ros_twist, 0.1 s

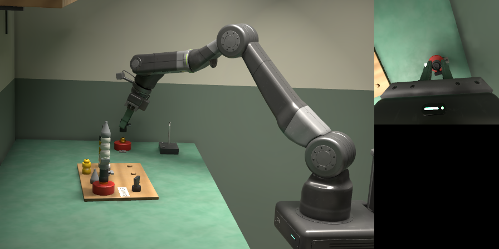R 609 -507 972, 40 -11 -91, -27 -96 0, 22. Camera 784 1613 1444, -18 -96 -21, -98 17 5

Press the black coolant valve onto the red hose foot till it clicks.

twist: {linear: {x: 0.004, y: 0.005, z: -0.053}, angular: {x: 0.05, y: 0.08, z: 0.04}}
gripper: {position: 0.000}
